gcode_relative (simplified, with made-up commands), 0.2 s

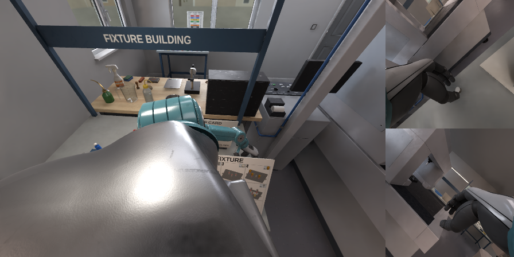R 499 -276 448, 57 0 -83, 83 0 57, 26, tips 15 26 125, 24 67 125, 6 67 126. L 423 434 39, 0 0 -100, -97 26 0, 27, tips 15 -26 125, 24 -67 126, 6 -68 125. Base. Head 80 46. Camera 31 80 734, 12 69 -71, 99 -17 0

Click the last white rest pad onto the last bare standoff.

T2 G91 G1 X0.0 Y0.6 Z-13.8 A0.0 B0.0 C0.0 S26.8
